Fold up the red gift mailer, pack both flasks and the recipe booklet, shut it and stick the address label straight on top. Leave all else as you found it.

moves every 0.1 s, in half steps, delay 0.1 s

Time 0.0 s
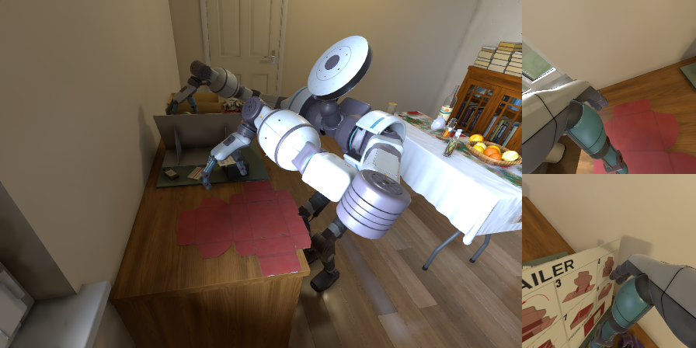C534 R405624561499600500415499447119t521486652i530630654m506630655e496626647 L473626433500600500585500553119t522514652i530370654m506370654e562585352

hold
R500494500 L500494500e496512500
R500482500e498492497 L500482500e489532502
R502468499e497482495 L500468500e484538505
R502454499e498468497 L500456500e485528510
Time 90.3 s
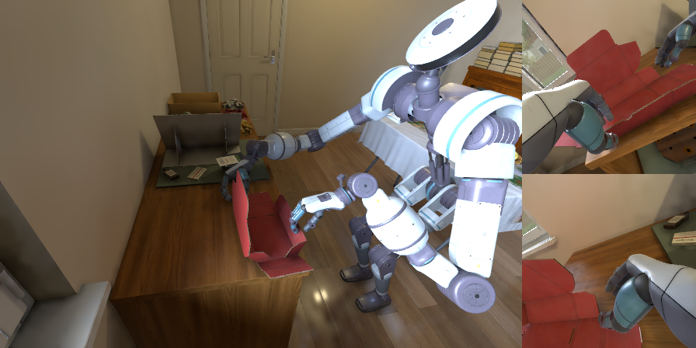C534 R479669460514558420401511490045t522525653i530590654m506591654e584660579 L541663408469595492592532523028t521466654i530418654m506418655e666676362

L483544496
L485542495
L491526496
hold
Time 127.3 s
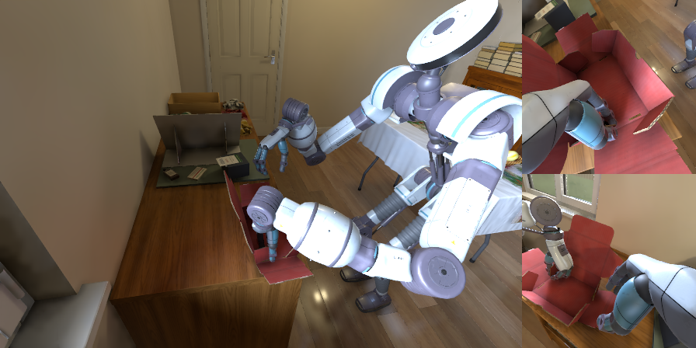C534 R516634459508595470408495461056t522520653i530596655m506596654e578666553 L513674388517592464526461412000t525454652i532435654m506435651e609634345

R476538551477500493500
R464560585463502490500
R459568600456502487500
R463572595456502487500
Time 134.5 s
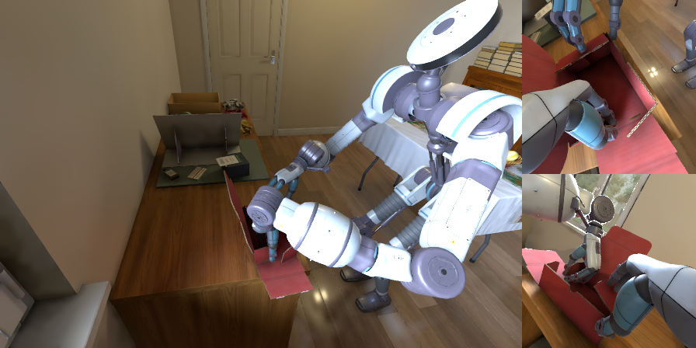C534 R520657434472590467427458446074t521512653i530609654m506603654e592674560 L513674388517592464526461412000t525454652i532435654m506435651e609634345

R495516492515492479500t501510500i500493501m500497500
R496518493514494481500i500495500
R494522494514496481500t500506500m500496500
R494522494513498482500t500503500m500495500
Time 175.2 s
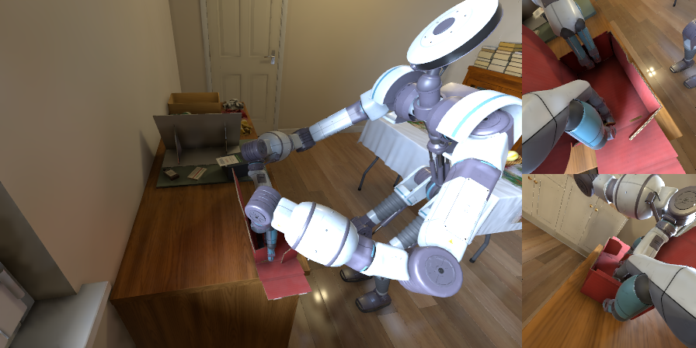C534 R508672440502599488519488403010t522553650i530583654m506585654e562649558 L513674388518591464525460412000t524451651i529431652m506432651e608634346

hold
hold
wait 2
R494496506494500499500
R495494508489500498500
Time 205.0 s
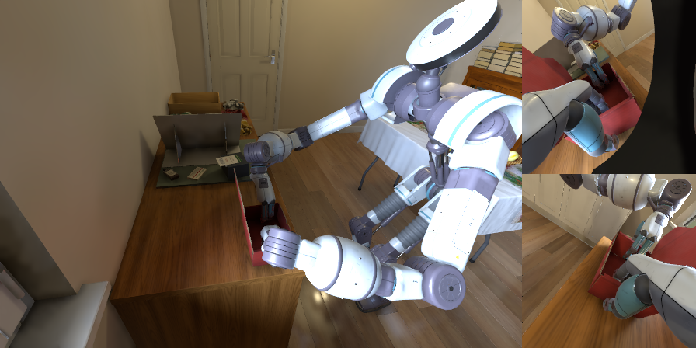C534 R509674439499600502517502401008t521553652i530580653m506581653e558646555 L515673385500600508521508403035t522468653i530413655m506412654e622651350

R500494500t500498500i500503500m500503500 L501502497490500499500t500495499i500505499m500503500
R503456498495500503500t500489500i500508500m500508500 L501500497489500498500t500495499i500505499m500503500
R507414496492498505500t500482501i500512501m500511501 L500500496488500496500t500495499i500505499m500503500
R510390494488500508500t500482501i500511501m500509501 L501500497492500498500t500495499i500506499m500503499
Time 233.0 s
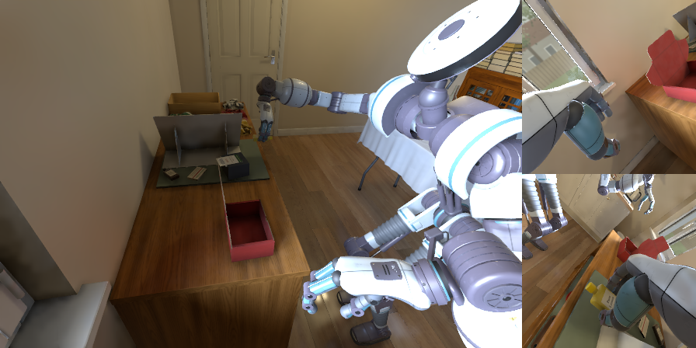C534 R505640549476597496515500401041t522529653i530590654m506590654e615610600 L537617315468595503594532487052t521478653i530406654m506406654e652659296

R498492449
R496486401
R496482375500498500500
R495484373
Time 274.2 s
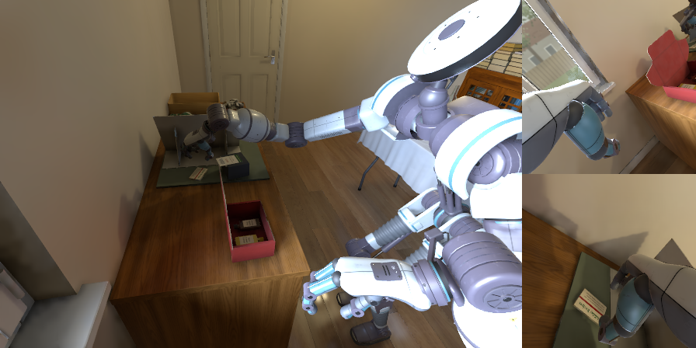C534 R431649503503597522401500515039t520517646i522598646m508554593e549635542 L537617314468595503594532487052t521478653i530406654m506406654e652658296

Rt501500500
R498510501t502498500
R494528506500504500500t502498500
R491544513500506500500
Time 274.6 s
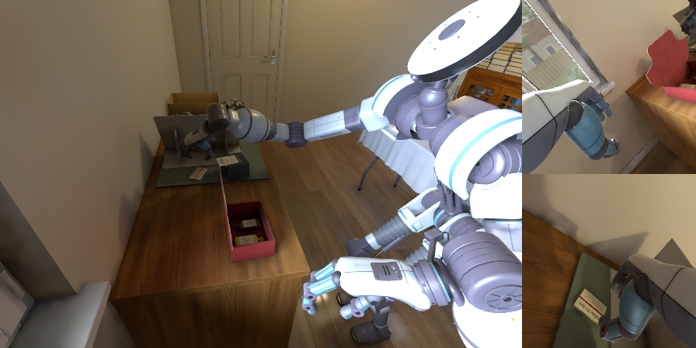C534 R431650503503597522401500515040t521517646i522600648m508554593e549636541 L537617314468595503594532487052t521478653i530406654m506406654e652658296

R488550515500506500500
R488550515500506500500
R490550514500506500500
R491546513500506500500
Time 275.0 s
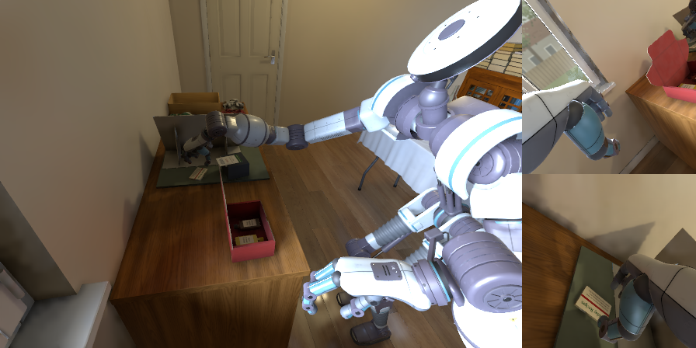C534 R429660506505597522402500520041t522516646i522600648m508554593e551639540 L537617315468595503594532487052t521478653i530406654m506406654e652658296

R494542509
R497540502
R500538500
R502536499
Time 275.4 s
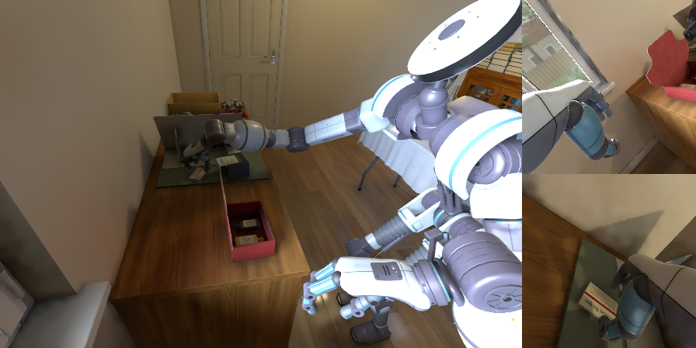C534 R428669508505597522402501522041t522516646i522600648m508554593e552641539 L537617315468595503594532487052t521478653i530406654m506406654e652658296

R500534500
R500528500
R500518500
Rt501503495i501497495
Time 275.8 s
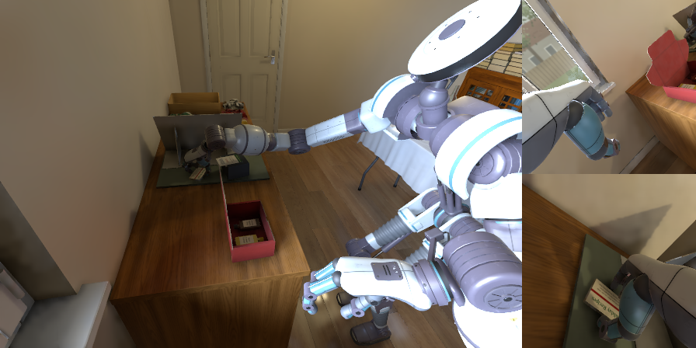C534 R428673508504598522402499522041t522516646i522600647m508554593e553643538 L538616314468595503594532487052t521478653i530406654m506406654e652658296

Rt502507489i502494489
R500516500t503510488i503490488
Rt500504498i500499500
Ri500498503m500500498
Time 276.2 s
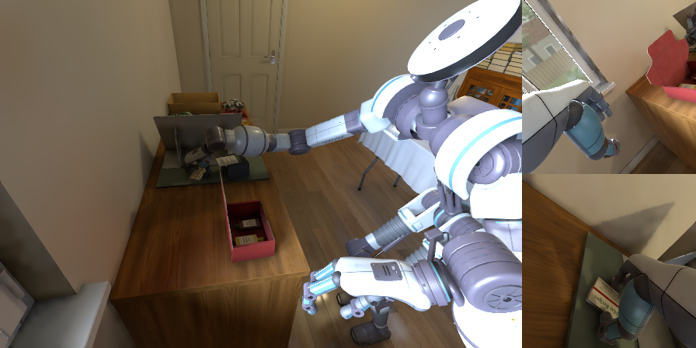C534 R428675508505597522402500522031t524523636i524595637m508554593e553644538 L537617315468595503594532487052t521478653i530406654m506406654e652659296

Rt499503503i500495503m500499496
R499506503t501505500i501494499
R499510503i501494498m500500496
R501512502t501505498m500500496
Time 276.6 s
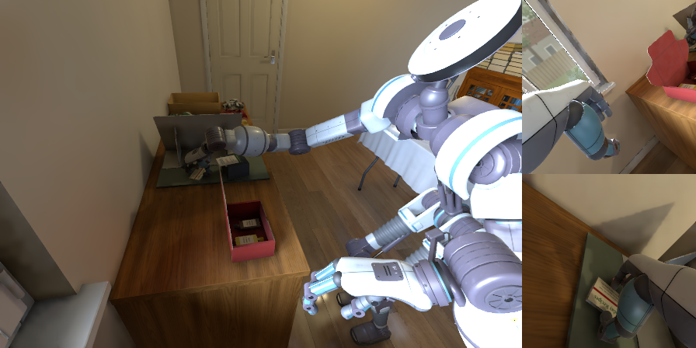C534 R428675507505597522402500522031t523522639i524593640m508554589e553643538 L538617314468595503594532487052t521478653i530406654m506406654e652658296

R501514502m500500496e500498504
Rm500500496
R501514502m500500496
hold
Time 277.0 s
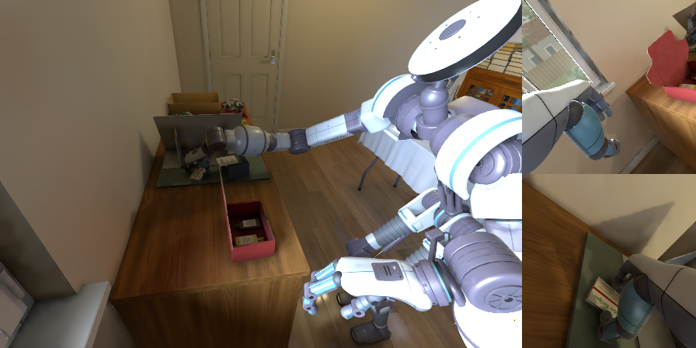C534 R428675508504598522402499522031t523522638i524593639m508554584e553643539 L538617314468595503594532487052t521478653i530406654m506406654e652659296

Rm500500496
hold
hold
R500504500m500502498
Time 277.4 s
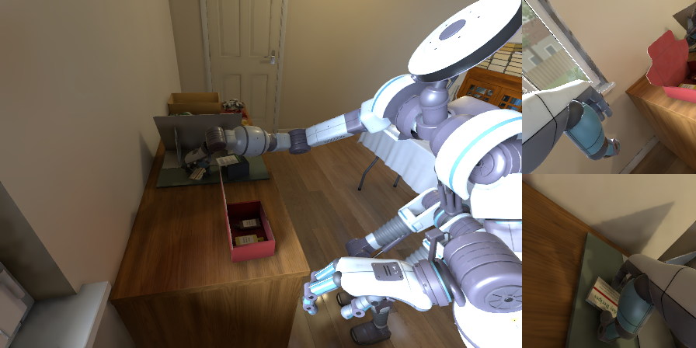C534 R428675508504598522402499522031t523522638i524593639m509554580e553643539 L538617314468595503594532487052t521478653i530406654m506406654e652659296

R500498500
R500490500t500504500i500496500
R501482502
R501478502t501504499i501496498
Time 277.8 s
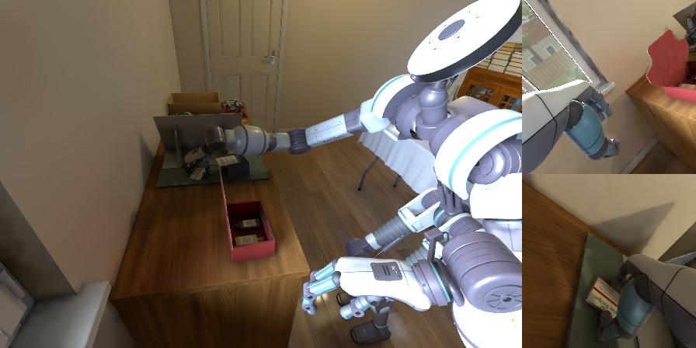C534 R428674508505597522402500522031t523523638i524593639m508556578e553642539 L537617315468595503594532487052t521478653i530406654m506406654e652659296

R500480500i500498499m500500501
R499476498i500498499
R499470498
R500466500t500503499
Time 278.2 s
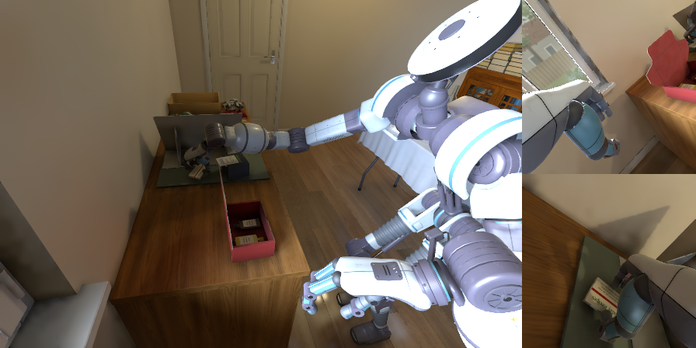C534 R428669508505597522402500522030t524523638i524592639m508556579e552641539 L537617315468595503594532487052t521478653i530406654m506406654e652658296

R500468500
R500480500
hold
hold
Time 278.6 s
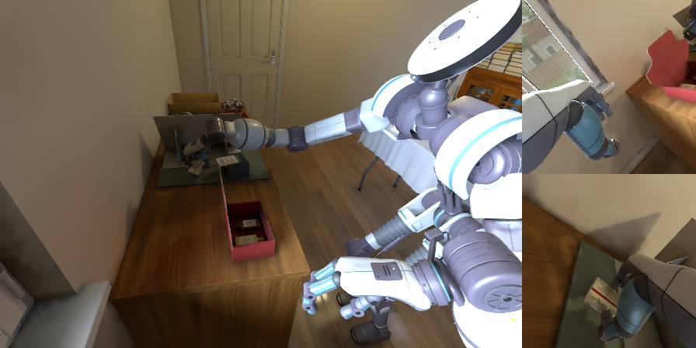C534 R428664508505597522402500522030t524523637i524592639m508556579e551639539 L537617314468595503594532487052t521478653i530406654m506406654e652659296

hold
hold
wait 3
R507480488500498500500
R514460477500494500500
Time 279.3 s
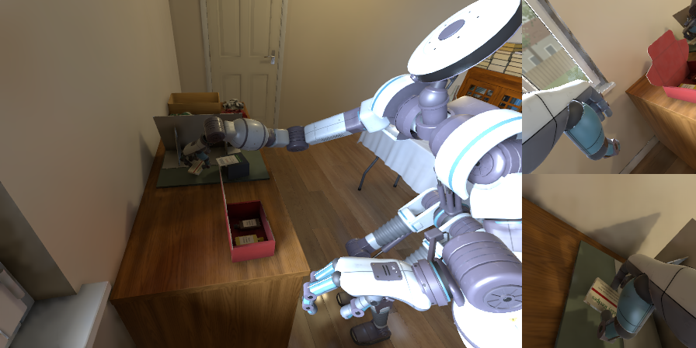C534 R428663507505597522402500522030t524523637i524592639m508556579e551639539 L537617315468595503594532487052t521478653i530406654m506406654e652659296

R523446466500488500500
R531450456500482500500
R541456445500472500500e507494519
R548464438500462500500
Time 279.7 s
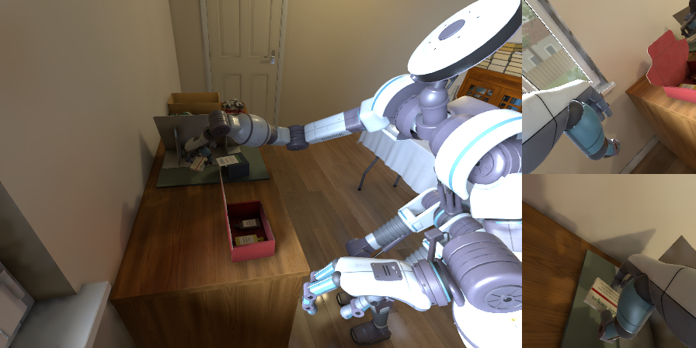C534 R434653498501597523400499509030t524523637i524592639m508556579e551638541 L537617314468595503594532487052t521478653i530406654m506406654e652659296

R555470437499458498500
R558474439499456498500
R559480448499456498500
R561484454499454498500
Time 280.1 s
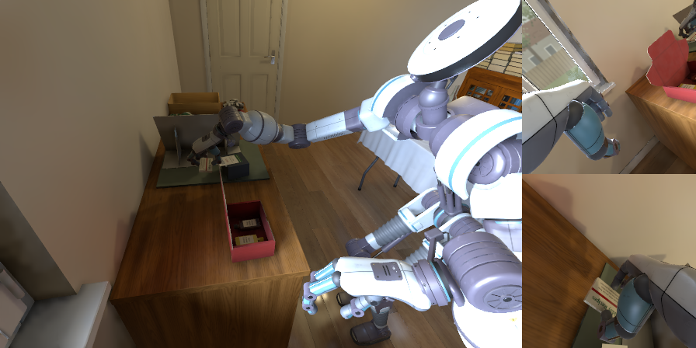C534 R445647486494597523402499479030t524523637i524592639m508556579e555639547 L537617314468595503594532487052t521478653i530406654m506406654e652659296

R563486462498454497500
R566490470498456497500
R565492475499456498500
R565496480499454498500
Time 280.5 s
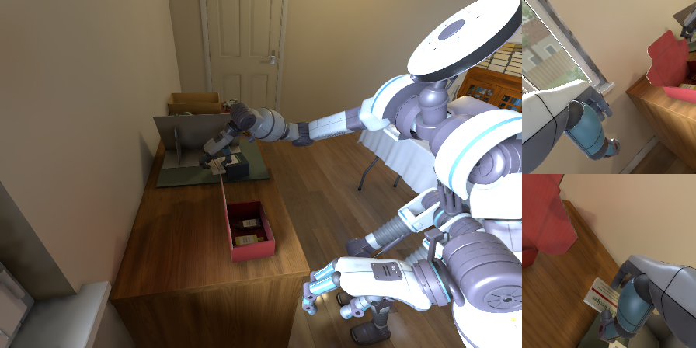C534 R458645479488597520414500449030t524523637i524592639m508556579e561639554 L537617315468595503594532487052t521478653i530406654m506406654e652659296

R566496481498454497500
R567498483498456497500
R567498483498456497500
R566498481499454498500
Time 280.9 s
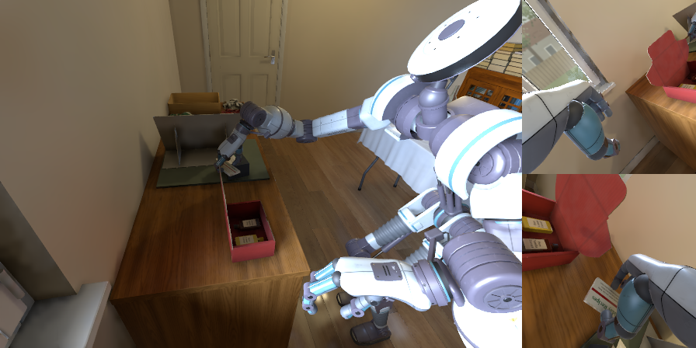C534 R472644475482597515434500425030t524523637i524592639m508556579e567638562 L537617315468595503594532487052t521478653i530406654m506406654e652659296

R564498478499454498500
R563498472498456497500
R560500460498456497500
R557502445499456498500
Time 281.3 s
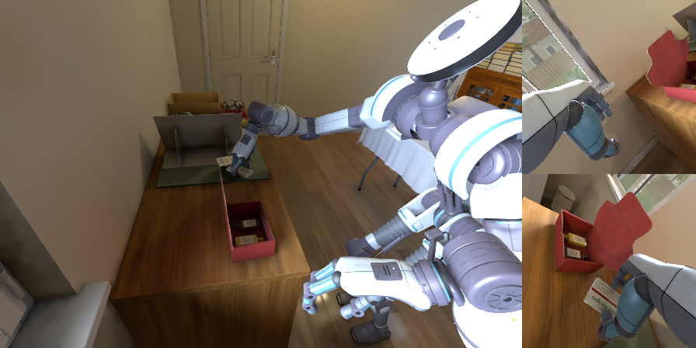C534 R485643469478597509461500408030t524523637i524592639m508556579e571636566 L537617315468595503594532487052t521478653i530406654m506406654e652659296

R547504425499458498500
R536506408499462498500
R527508397501466497500
R521508396499470498500
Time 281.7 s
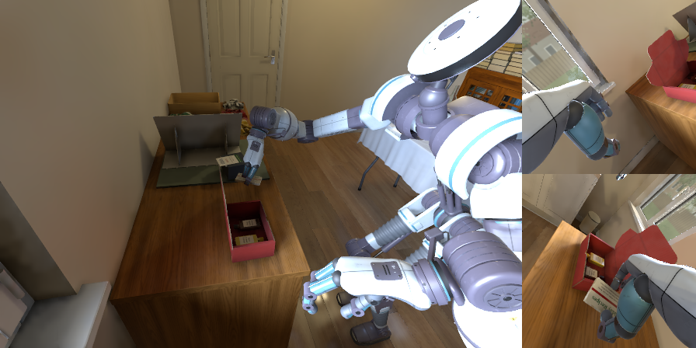C534 R493645451477597503487500401030t524523637i524592639m508556579e564639557 L537617315468595503594532487052t521478653i530406654m506406654e652658296

R518508398499472498500
R518508398499472498500
R519506396499472498500
R516510399500474500500
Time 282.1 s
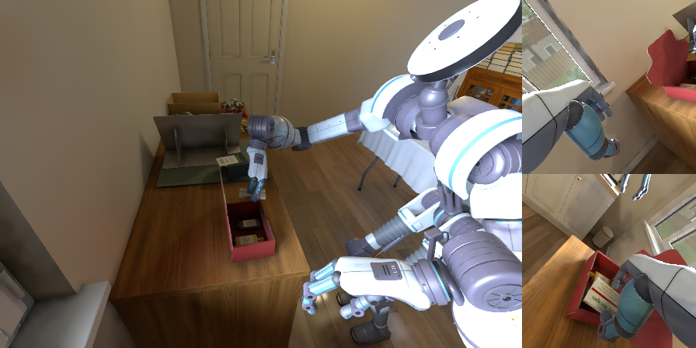C534 R497646430478597499507500400030t524523637i524592639m508556579e555643542 L537617315468595502594532487052t521478653i530406654m506406654e652658296

R503516415500478500500
R490522435500484500500
R486514464498490501500
R494506487
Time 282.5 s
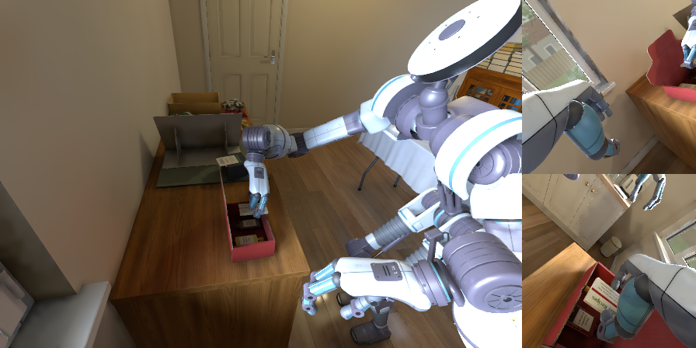C534 R496650416478597496520501402030t524523637i524592639m508556579e549644530 L537617314468595503594532487052t521478653i530406654m506406654e652658296

hold
hold
hold
hold
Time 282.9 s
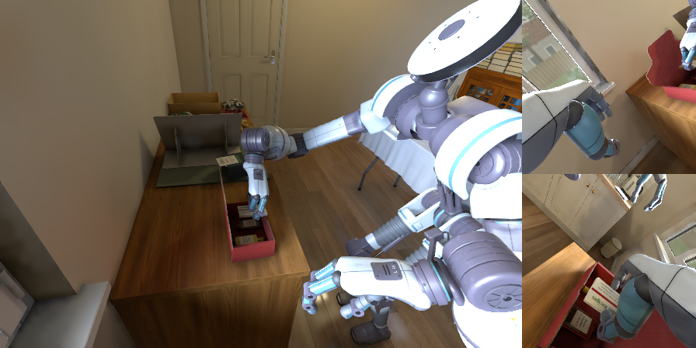C534 R496650416477597496520500402030t524523637i524592639m508556579e549644530 L537617315468595503594532487052t521478653i530406654m506406654e652659296

R493528497
R488556496
R487572494
R487566494
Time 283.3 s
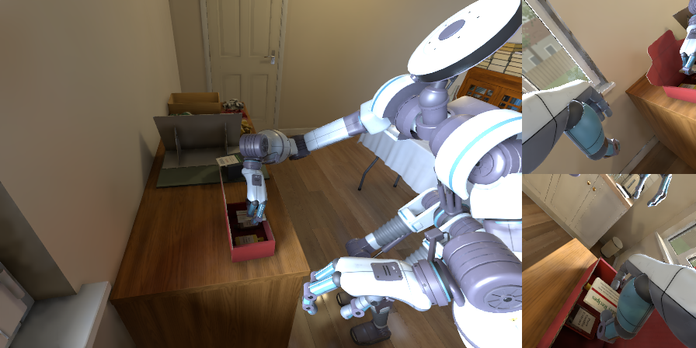C534 R494659415478597496520500402030t524523637i524592639m508556579e552647530 L537617315468595503594532487052t521478653i530406654m506406654e652659296

R492556495
R493546497
R497536499
R500532500t500502499
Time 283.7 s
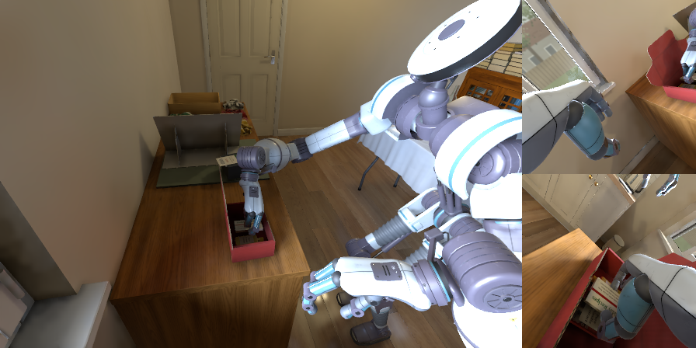C534 R493669415478597496520500402030t524523637i524592639m508556579e555651529 L537617314468595503594532487052t521478653i530406654m506406654e652659296

R500518500t500501500i500499500
Rt500500501i500500501
R500502500500498500500i500501502
R500502500t498499503i500501502
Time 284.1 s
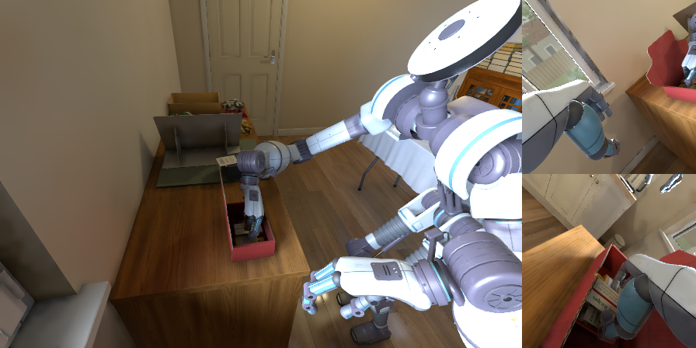C534 R493671415478597496520500402031t523523638i524593640m508556579e555652529 L538617314468595503594532487052t521478653i530406654m506406654e652659296

Rt499498504i499501503
Rt499497506i499502505
Rt497498505i499502505
Ri499502504
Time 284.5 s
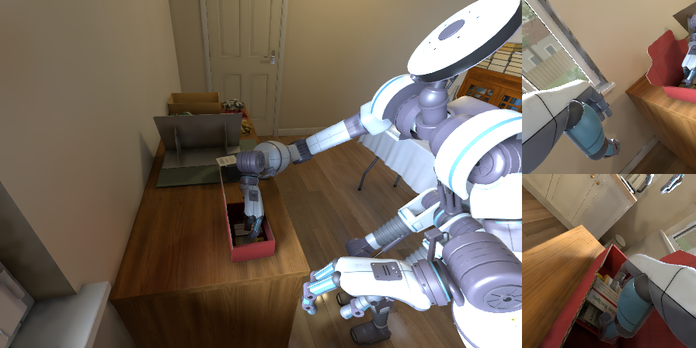C534 R493671415478597495521500402035t522520644i523595645m508556579e555652529 L537617315468595503594532487052t521478653i530406654m506406654e652659296

hold
Rt500499500
Rt502499499i499503500
hold
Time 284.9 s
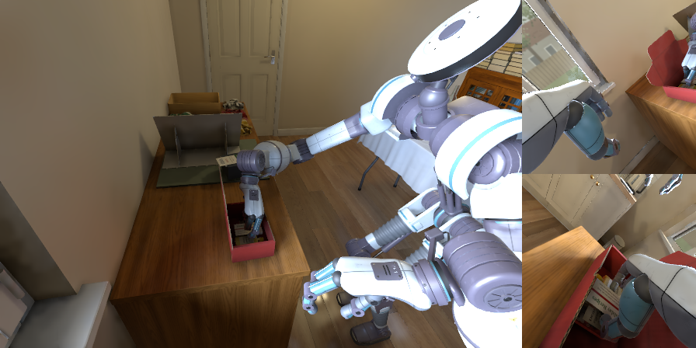C534 R493671415478597495521500402036t520519645i523595646m508556579e555652529 L538617315468595503594532487052t521478653i530406654m506406654e652659296

Rt502500499
R500502500
R500484500
R500460500
R508432502i500501499m500499504
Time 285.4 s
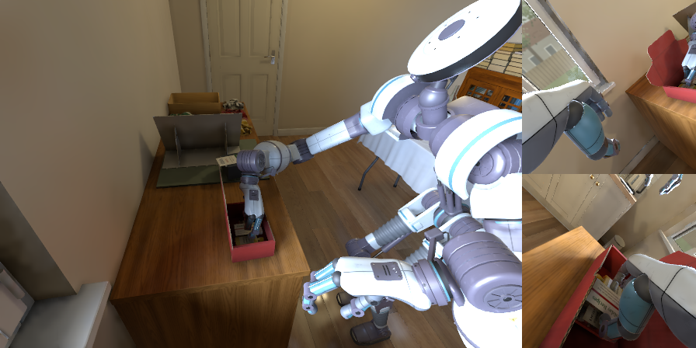C534 R493669415478597495521500402037t522519644i522597646m508556579e554650529 L537617315468595503594532487052t521478653i530406654m506406654e652659296

R517418504t500499500i500500499m500500507
R529406508i500500499m500500507
R534406509m500500507
R525438505m500499506
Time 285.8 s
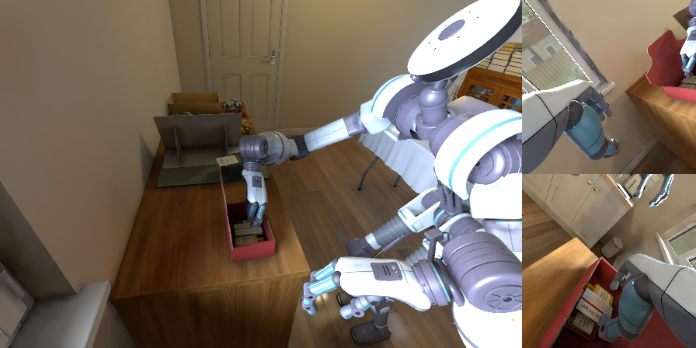C534 R497652416477597495521500402037t522519644i522598645m508556586e550644531 L537617314468595503594532487052t521478653i530406654m506406654e652659296

R510476501i500501500m500499505
R502500499m500499503
Rm500500502
Rt500499500
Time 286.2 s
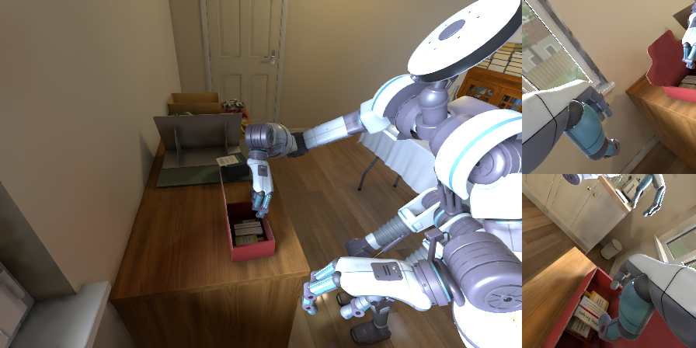C534 R500646416478597495521500402037t522518644i522598645m508554592e549643531 L537617314468595503594532487052t521478653i530406654m506406654e652659296

Rt501496502i500504503m500500505
Rt501488507i502514508m499504524
Rt498478509i504520509m498529550
Rt496477506i505522505m498558553
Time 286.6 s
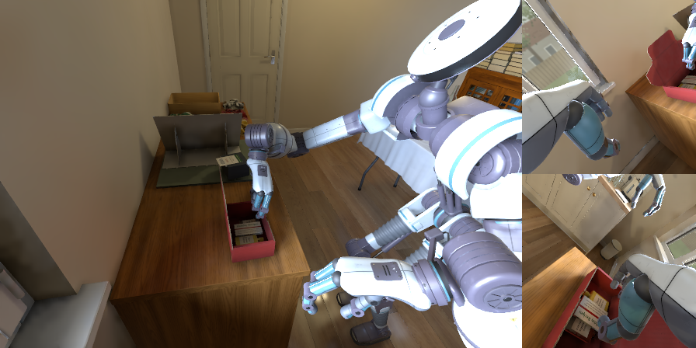C534 R500646416478597495521500402051t523510649i523609651m508555609e549643531 L537617315468595503594532487052t521478653i530406654m506406654e652659296

Rt499482502i506513502m499569535
Rt503490499
Rt502495499i502504499m500524501
hold
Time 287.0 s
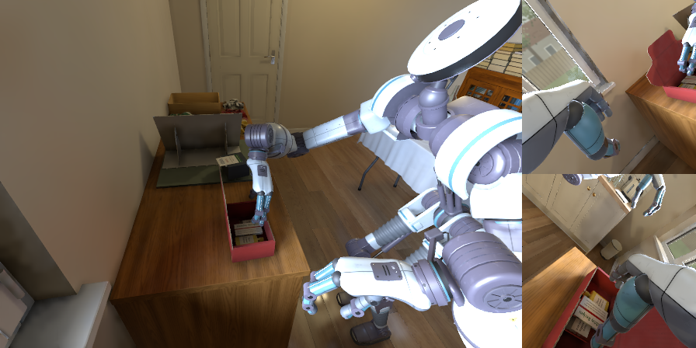C534 R500646416478597495521500402118t522488652i530626655m506626655e549643531 L537617314468595503594532487052t521478653i530406654m506406654e652659296

hold
hold
hold
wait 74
R489484528492516488500t500507501i500493501m500497500 L473488536501496497500
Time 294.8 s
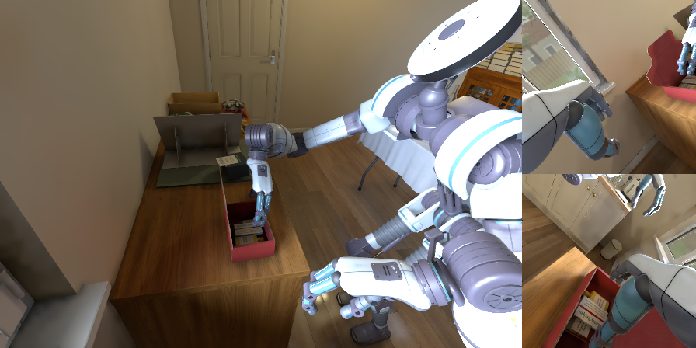C534 R500646416478597495521500402119t522486652i530629653m506630655e549643531 L537617314468595503594532487052t521478653i530406654m506406654e652659296

R478470554484532475500t500511501i500490501m500494500 L445474573501492494500e423460469
R471462573480540468500t499513501i500488501m500491500 L431466596500490493500e392448465
R471466573480540468500t499511500i500489500m500490500 L429466597500490493500e385446472
R475466568483538470500t500511500i500489500m500489500 L434468590500490493500e395426462
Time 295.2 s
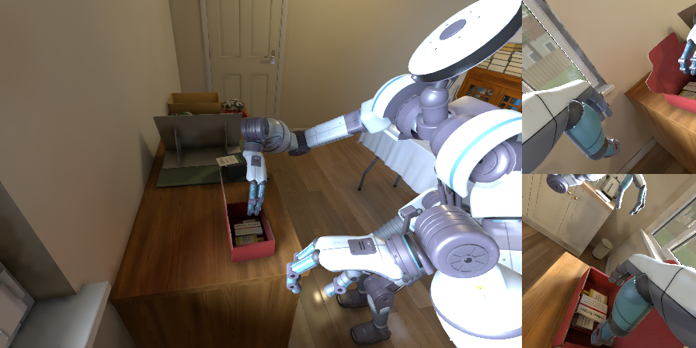C534 R496640426493599488499488401101t522499653i529618655m506623654e554644539 L527612329472596502596528492052t521478653i530406654m506406654e633649290

R478466562484534472500t500511500i500489500m500489500 L440470581501490494500e396430479
R479466561483534473500t500511500i500489500m500489500 L443472582502490496500
R476468563482536471500t500511500i500489500m500489500 L437472588502492496500
R470470562482538471500t500511500i500489500m500489500 L432470594501492494500
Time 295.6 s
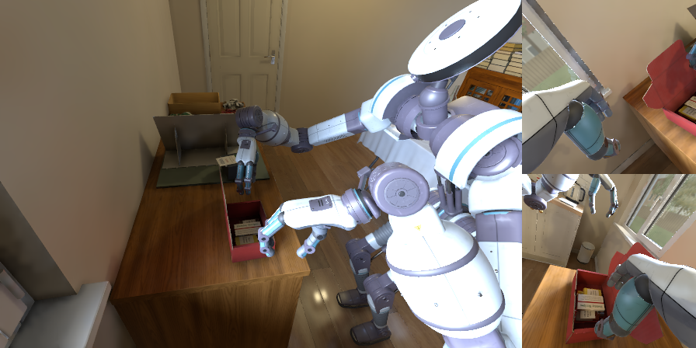C534 R492633438508597476471480407074t521512653i529603654m506609654e559644547 L515606345476597500597524500052t521478653i530406654m506406654e609638290

R467472556481538470500t500510500i500489500m500489500 L431472596501490494500e369458548
R464472547481540470500t500509500i500489500m500489500 L434476597501490494500e381442540
R461472539482540469500t500508500i500495500m500489500 L437478595501490494500e394430535
R457474530482540469500t500507500i500495500m500490500 L438482596501492494500e402426536
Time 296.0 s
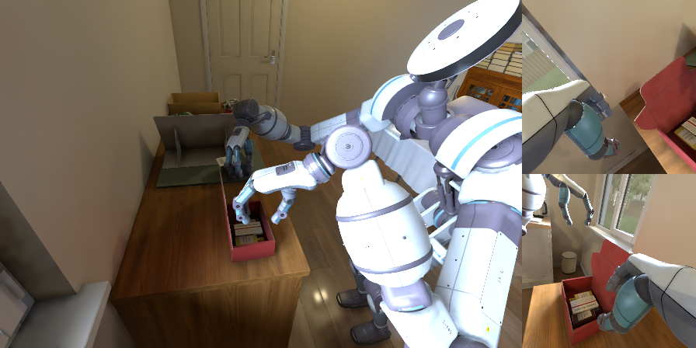C534 R485627449520589460442478422048t521524653i529590655m506595655e563644552 L501601365481598499598519507052t521478653i530406654m506406654e583628298

R452474526482540471500t500502500i500497500m500499500 L438486599501492494500e409428544
R450478522482538471500t501512498i500488498m500497499 L437492602501492494500e414430548
R449478521482540471500t500501500i501499500m499498500 L438494604502492496500e419428552
R451480517481540470500t500503500i500498500 L439498601502492496500e424438560
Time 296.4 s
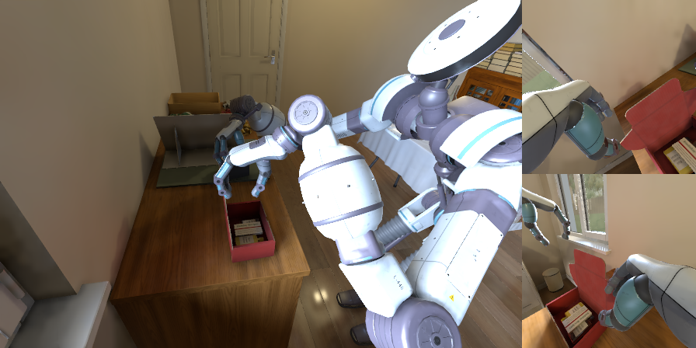C534 R476621453526578443419485443032t522533653i529582654m506589654e564644552 L488598385486599498598514513052t521478653i530406654m506406654e565612308

R452478514481540470500t499496501i500505501 L439498601502492496500e427452575
R454486503482538471500m500499500 L440500603501492494500e431448577
R459498488483538473500t500498500 L440500603501492494500e435452584
R476518466487530480500 L456500576501492497500e455472567
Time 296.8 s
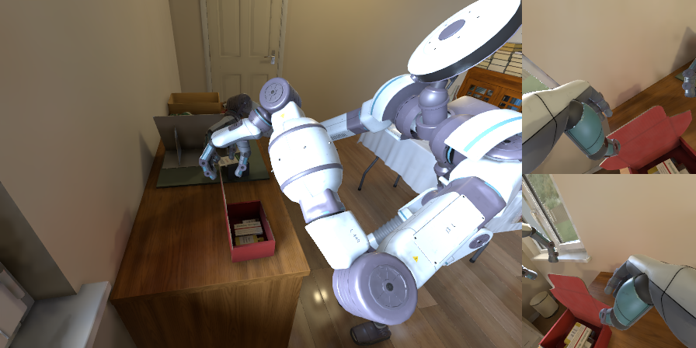C534 R466617454524564426405499469035t521530653i530585654m505587654e563645550 L475598405491600497598510519052t521478653i530406654m506406654e550601324

R498538442494516490500 L479502537
R511538443
R510520467
hold
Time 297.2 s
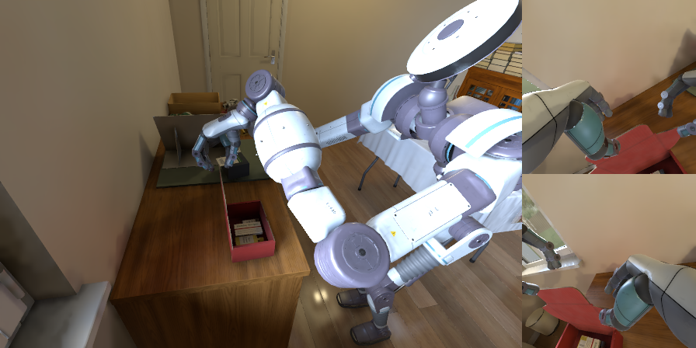C534 R465623445520558421402505478036t521530653i530586655m506586654e564650545 L471598413492600497597509522052t521478653i530406654m506406654e547600328

hold
hold
hold
R501500497
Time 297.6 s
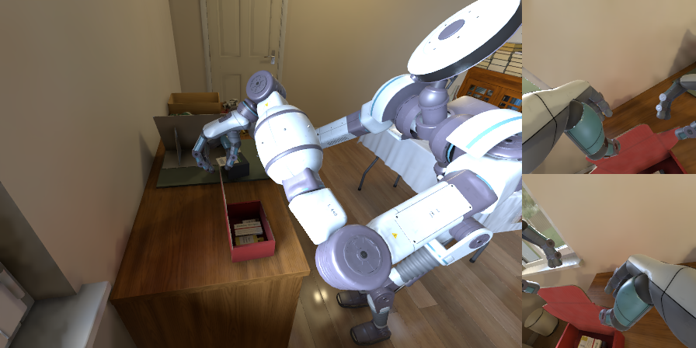C534 R465623445520559421402505479036t521530653i530586655m506586654e564650546 L471598413491600498597509522052t521478653i530406654m506406654e547600328

L499500498
hold
hold
hold
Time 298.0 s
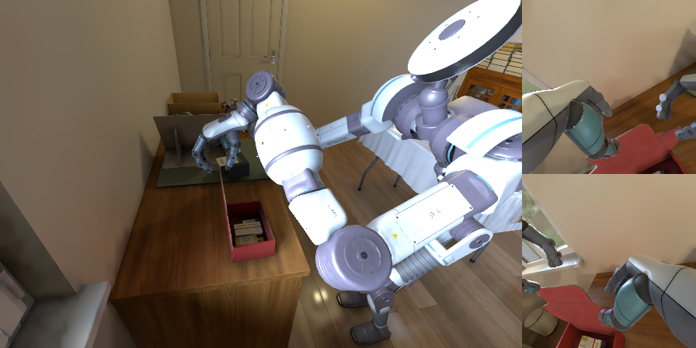C534 R465623445520559422402504478036t521530653i530586655m506586654e564650545 L471598413491600498597509522052t521478653i530406654m506406654e547600328

hold
R505516478
R509532459501500497500
R513544446
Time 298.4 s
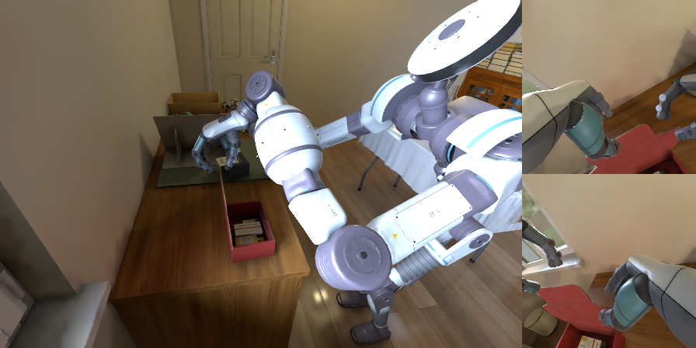C534 R466625442520559422402505478036t521530653i530586655m506586654e564652543 L471598413491600498597509522052t521478653i530406654m506406654e547600328

R511540450
R510536456
R510528463
R508522469500500500500
